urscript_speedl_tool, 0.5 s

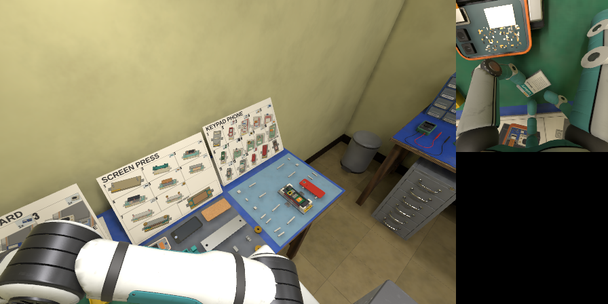R -563 840 125, 0 100 0, -92 0 39, 44, tips 0 -30 133, 113 -36 129, 18 24 133, -17 24 132, -112 -37 129. Base. Camera 849, 0 69 73, 100 0 0

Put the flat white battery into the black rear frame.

speedl(in_tool([0.000, 0.001, 0.012, 0.00, 0.00, 0.00]), a=5)
rq_move(184)
set_thumb([0.000, 0.000, 0.000])
set_index([0.000, 0.000, 0.000])
set_middle([0.000, 0.000, 0.000])
set_ring([0.000, 0.000, 0.000])
set_little([0.000, 0.000, 0.000])
set_base([0.000, 0.000, 0.000])
